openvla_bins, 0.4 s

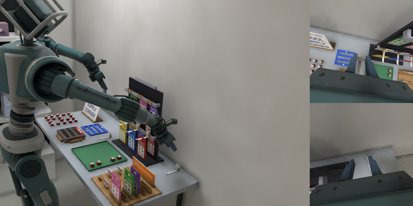R 86 228 1564, 42 67 61, 59 31 -74, 40. L -308 -95 1834, 36 74 56, 56 31 -77, 24. Base. Camera 866, 7 -94 -34

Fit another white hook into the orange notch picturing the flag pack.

152 181 144 129 128 126 93 172 96 75 127 127 126 36 128 128 128
